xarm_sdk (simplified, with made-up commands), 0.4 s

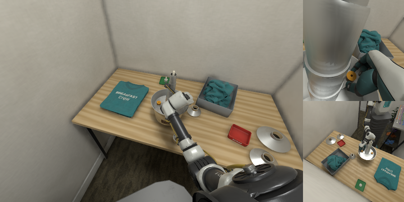R 524 -427 146, 36 -4 -93, 24 -96 14, 14, tips 15 26 125, 15 67 126, 7 43 74, -10 40 66, -21 39 60. Base. Head -23 46. Camera 66 -34 750, 64 -27 -72, -39 -92 0
arm.set_servo_cartesian([523.5, -427.0, 145.9, 171.6, -19.6, 17.1])
arm.set_gripper_position(126)
arm.move_thumb(14.6, 25.7, 124.5)
arm.move_index(15.1, 66.6, 125.8)
arm.move_middle(6.6, 43.1, 73.8)
arm.move_ring(-9.7, 40.2, 66.2)
arm.move_little(-21.1, 39.0, 59.8)
base.move(0.0, 0.0, 0.0)
head.move(-22.8, 45.8)

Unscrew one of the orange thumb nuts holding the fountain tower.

arm.set_servo_cartesian([524.0, -428.4, 144.2, 171.7, -19.2, 15.3])
arm.set_gripper_position(0)
arm.move_thumb(16.5, 45.8, 118.4)
arm.move_index(18.2, 46.9, 118.6)
arm.move_middle(6.7, 43.2, 69.8)
arm.move_ring(-9.6, 40.2, 61.7)
arm.move_little(-20.1, 39.0, 56.7)
base.move(0.0, -0.1, 0.0)
